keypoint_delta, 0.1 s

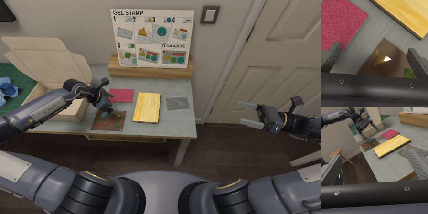R 316 471 313, -94 7 33, 34 32 88, 110. L -235 609 454, 43 85 30, 50 6 -86, 110. Base. Camera 681, 0 81 58, 100 0 0

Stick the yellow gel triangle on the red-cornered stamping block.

R500500500 L503492493497499481508509488 B500500500
